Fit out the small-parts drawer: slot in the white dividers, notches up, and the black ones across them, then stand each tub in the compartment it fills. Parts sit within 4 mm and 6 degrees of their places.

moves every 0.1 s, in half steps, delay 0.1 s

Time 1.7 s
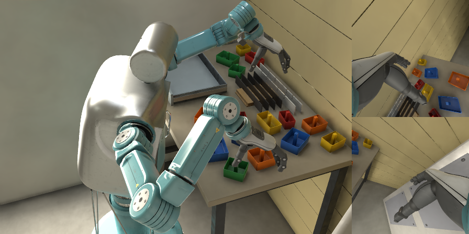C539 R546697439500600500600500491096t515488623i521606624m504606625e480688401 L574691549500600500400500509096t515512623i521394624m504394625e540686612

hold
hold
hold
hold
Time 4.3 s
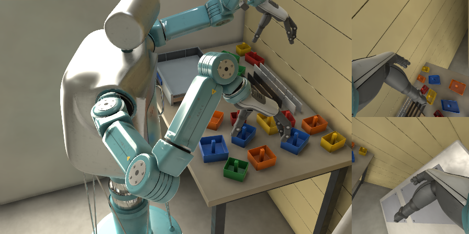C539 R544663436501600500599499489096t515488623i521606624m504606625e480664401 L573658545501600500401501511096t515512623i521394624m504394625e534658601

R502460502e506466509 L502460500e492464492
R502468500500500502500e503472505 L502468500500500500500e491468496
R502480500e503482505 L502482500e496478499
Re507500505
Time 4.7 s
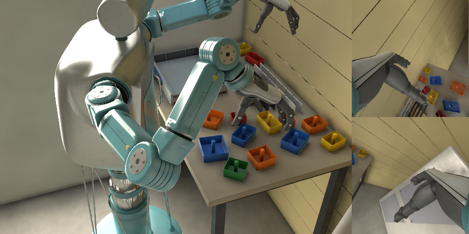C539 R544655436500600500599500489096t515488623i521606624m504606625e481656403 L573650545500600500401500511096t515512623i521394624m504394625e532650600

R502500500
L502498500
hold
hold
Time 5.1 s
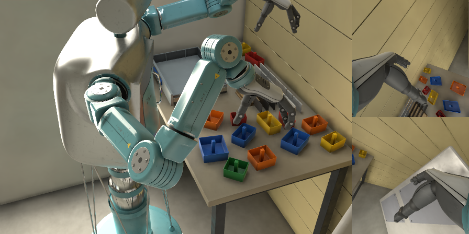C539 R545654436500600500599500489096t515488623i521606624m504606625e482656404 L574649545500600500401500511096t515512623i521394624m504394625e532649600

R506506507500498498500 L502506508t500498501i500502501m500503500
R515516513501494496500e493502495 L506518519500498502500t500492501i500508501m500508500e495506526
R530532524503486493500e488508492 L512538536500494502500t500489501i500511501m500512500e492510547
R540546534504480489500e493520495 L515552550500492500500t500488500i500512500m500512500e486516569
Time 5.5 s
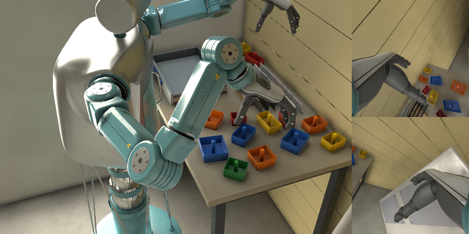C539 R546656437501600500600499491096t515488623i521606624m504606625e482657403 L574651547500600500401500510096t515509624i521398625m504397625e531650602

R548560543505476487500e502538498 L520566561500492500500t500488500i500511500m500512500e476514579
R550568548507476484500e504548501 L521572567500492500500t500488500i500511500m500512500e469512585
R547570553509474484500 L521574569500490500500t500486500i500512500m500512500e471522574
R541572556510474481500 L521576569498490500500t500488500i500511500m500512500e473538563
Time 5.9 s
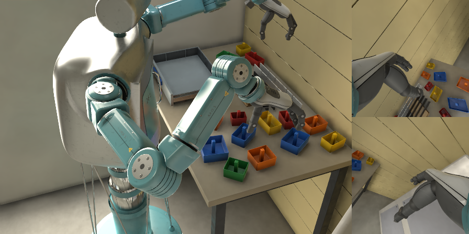C539 R556668446510599504599490507096t515488623i521606624m504606625e482663403 L578664559500600501400500504065t515493624i521414626m504413625e527652618

R533574558512474479500 L522576571500490500500t500489500i500512500m500512500
R527574559513474477500 L522574571500492500500t500491500i500512500m500512500
R520574563517474474500 L521574569500492500500t500491500i500513500m500512500
R512574565518476471500 L521574569500490500500t500490500i500506500m500505500
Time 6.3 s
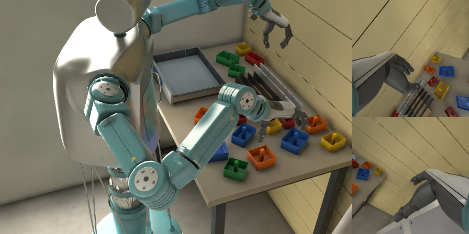C539 R564683459522596515593474525096t515488623i521606624m504606625e480674403 L583680574500600500400500497035t515479624i521429626m504429625e521661630

R501574567521480467500 L521574569500490500500t500491500i500506500m500505500
R490572568525482464500 L521574569500490500500t500498499i500504499m500503499
R474562559528486459500 L519572568500490500500t501491497i500510497m500507498
R462552551529492457500 L520568563500492500500t500499500i500501500m500501500
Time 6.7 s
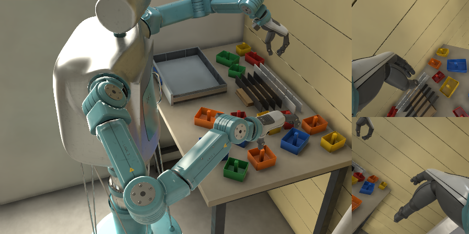C539 R566699474540585534580449533096t515488623i521606624m504606625e473687403 L588696589500600500400500490017t515469624i521438625m504437625e515669638

R453540537528498459500 L518560555500492500500t500493498i500504499m500501499
R449530519523506464500 L516554552502492500500t499505501i500496501m500499501
R447524503521512467500 L515552550502494500500t500502500i500499500
R440520489519520465500 L516556552500494500500t500496499i500502499m500502500
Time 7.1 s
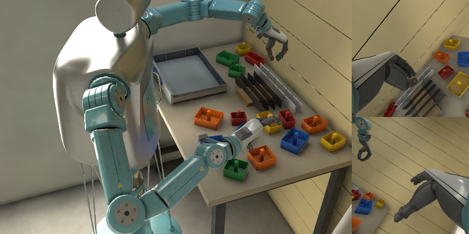C539 R557707483562562549560423522096t515488623i521606624m504606625e457708410 L591710601499600500401499484009t516465623i521442624m504439624e510673642

R429516475517528466500 L517562558500492500500t501488497i500507498m500504499
R420512462513534466500 L518566564500490498500t501490497
R416508453510538469500 L520570565500490498500t499506502i500495502m500498501
R415504447502540473500 L521576567500490500500
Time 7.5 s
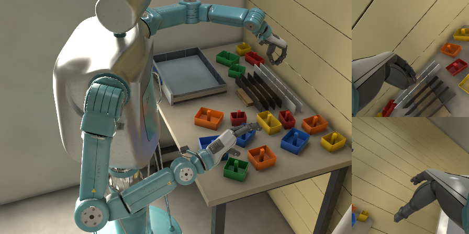C539 R543708478583537542540408502096t515488623i521606624m504606625e429726432 L595723613499600500402499479000t516458621i521446623m504442624e507677644

R415500447499540476500 L520580565500492500500t499508503
R415494449495538479500 L520582561502492500500
R414490451492536481500 L519584557502492500500i500499500
R419488456491534486500 L515584550500492498500
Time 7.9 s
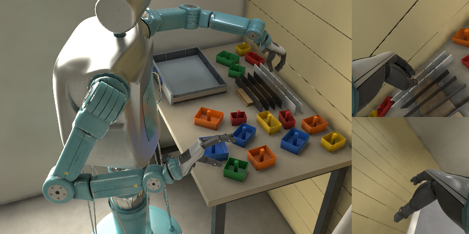C539 R525707465597521516522403494096t515488623i521606624m504606625e403725458 L600740627499600500404499473014t515468624i521439625m504439625e507683643

R428488463489532488500 L511578541500494498500
R445488471492524490500 L508560527e512518479
R466492483494514493500 L505540513e509510486
R484496491497508497500 L503520503
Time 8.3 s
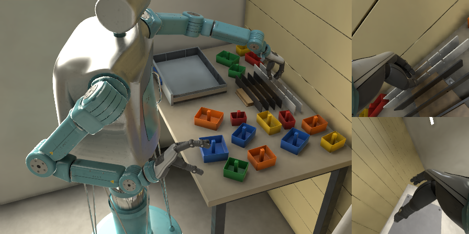C539 R510705457599512493512401498096t515488623i521606624m504606625e391716474 L602756636499600500405499469014t515468625i521439625m504439625e509689638

hold
R500500498
hold
hold
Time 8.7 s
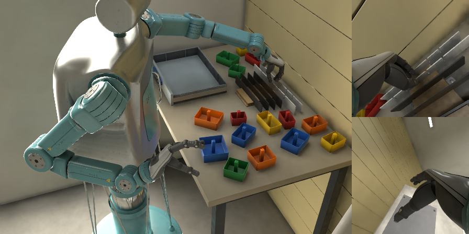C539 R507704455599510489510401499096t515488623i521606624m504606625e390714477 L603758637500600500405500469014t515468625i521439625m504439625e510690637

hold
Le497518495
Le494530491
L500502500e493532487
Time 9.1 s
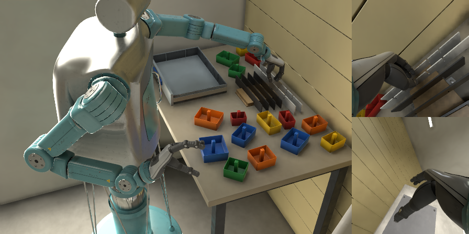C539 R508704455599510489510401499096t515488623i521606624m504606625e390714477 L603758637500600500405500469014t515468625i521439625m504439625e510691637

Le493530487
Le495530485
Le494530483
Le496530480
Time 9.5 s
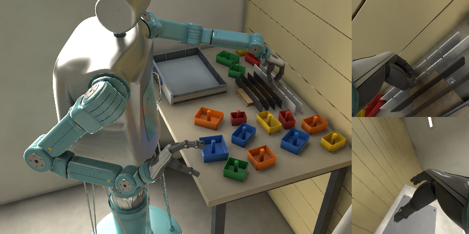C539 R508704455599510489510401499096t515488623i521606624m504606625e390714477 L603758637500600500405500469014t515468625i521439625m504439625e508697634

Le497530478
Le497528476
Le498526474
Le500526471
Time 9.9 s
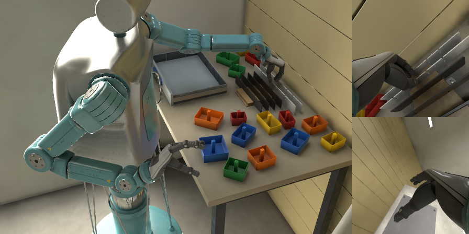C539 R508704455599510490510401499096t515488623i521606624m504606625e390714477 L603758637500600500405500469014t515468625i521439625m504439625e507704630

Le501522475
hold
hold
L500500500
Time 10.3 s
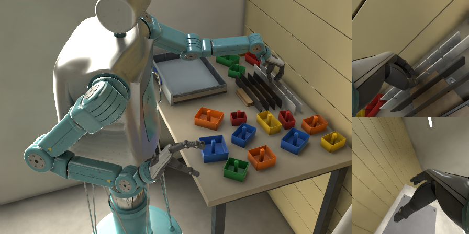C539 R508704455599510489510401499096t515488623i521606624m504606625e390714477 L603758637500600500405500469014t515468625i521439625m504439625e507708625

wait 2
L502514500
L502528500500498500500t500496500i500503500m500503500
L502532500t500494500i500505500m500505500
L502526500t500494500i500505500m500506500
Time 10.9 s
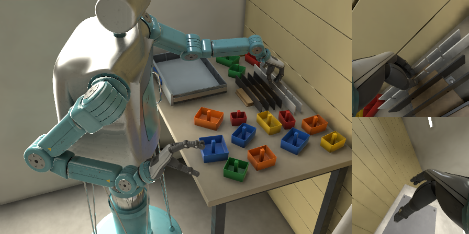C539 R508704455599510489510401499096t515488623i521606624m504606625e390714477 L603761637500600500405500468013t515467625i521439625m504440626e508708624

L500518500t500495500i500506500m500506500
L500512500t500495500i500505500m500506500
L500508500t500497500m500501500
Lt501495498i500502499m500501499
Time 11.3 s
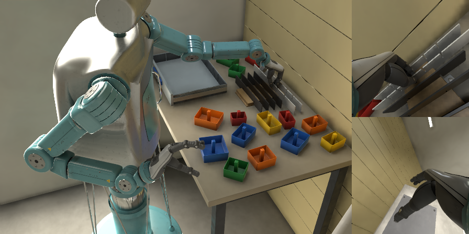C539 R508704455599510489510401499096t515488623i521606624m504606625e390714477 L603765637500600500405500468001t515461625i521446626m504446626e508708622

Lt501491496i499504498m500502498
Lm500503498
L500500500t501490497i500506498m500505498
L500488500i500506498
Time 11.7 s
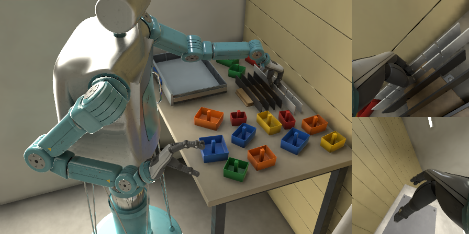C539 R508704455599510489510401499096t515488623i521606624m504606625e390714477 L603766637500600500405500468000t515460624i521446625m504446625e509708622

L500474500
L500448500
L495426503
L474418514
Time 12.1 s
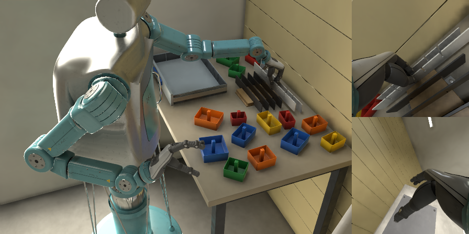C539 R508704455599510489510401499096t515488623i521606624m504606625e390714477 L603760636500600500405500468000t515460625i521447625m504447626e508708624

L448426526
L426446537
L411468544
L406486545498500500500
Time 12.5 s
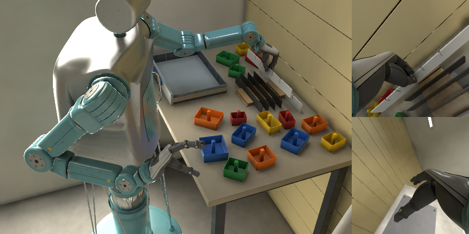C539 R508704455599510490510401499096t515488623i521606624m504606625e390714477 L593745641500600500405500468000t515460625i521447626m504447626e498708634

L404496546
L404500548
L404500548498502500500
L404500548
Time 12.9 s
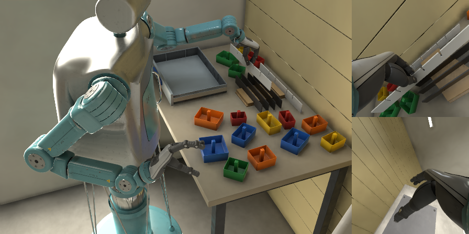C539 R508704455599510490510401499096t515488623i521606624m504606625e390714477 L573743651500600500405500468000t515460625i521447626m504447626e478707647

L406500547
L406500545
L404502546498500500500
L404502548
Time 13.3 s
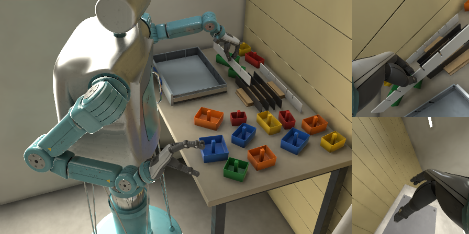C539 R508704455599510490510401499096t515488623i521606624m504606625e390714477 L553743661501600499405500469000t515460625i521447626m504447626e458705651

L406502547
L406504547
L407510545
L417518541498500500500
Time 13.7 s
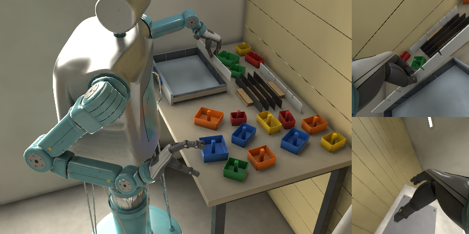C539 R508704455599510490510401499096t515488623i521606624m504606625e390714477 L533744671501600498405501469000t515460625i521447626m504447626e440707648

L434526533
L458526522
L479522509
L494512501
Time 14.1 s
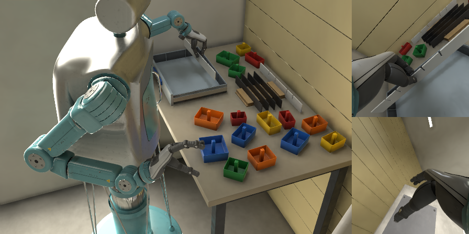C539 R507704455599510490510401499096t515488623i521606624m504606625e390714477 L519748678501600497405500469000t515460625i521447626m504447626e430708643

hold
hold
hold
L500502500500502500500
L502504502500504498500
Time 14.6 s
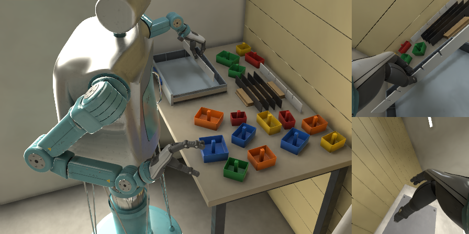C539 R508704455599510489510401499096t515488623i521606624m504606625e390714477 L518750679501600497405500469000t515460625i521447626m504447626e430708643

L502508502501504494500
L502508500501506494500
L500506500499504496500
hold
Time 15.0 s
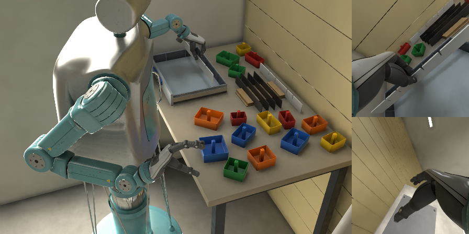C539 R508704455599510489510401499096t515488623i521606624m504606625e390714477 L518751679504600497404503472000t515460625i521447626m504447626e429709642

L500502500500500498500
hold
hold
hold
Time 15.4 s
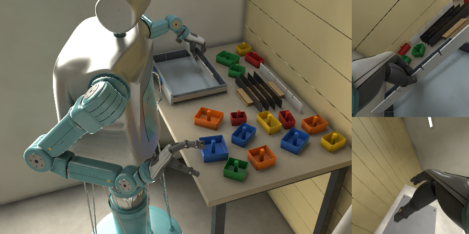C539 R508704455599510489510401499096t515488623i521606624m504606625e390714477 L518752679505600497404504473000t515460625i521447626m504447626e429709642

hold
L500502498
L500506498
L500508500500502498500
L498510500
L500510500500500500500
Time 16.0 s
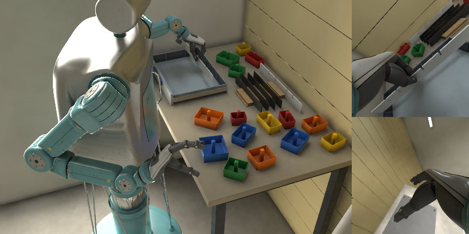C539 R508704455599510489510401499096t515488623i521606624m504606625e390714477 L518753678506600496404505473000t515460625i521447626m504447626e429709641

L500510500t500491497
L502508500
L500506500
hold
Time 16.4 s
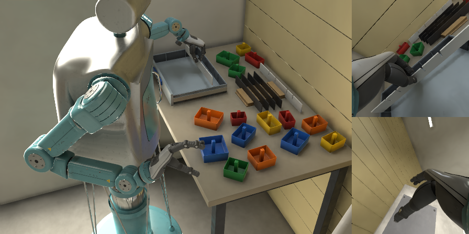C539 R508704455599510489510401499096t515488623i521606624m504606625e390714477 L518755678506600496404505473000t515460625i521447626m504447626e429710641

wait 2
L500500500
L500502502502500502500
L500504500504500501500
L500506498504500501500
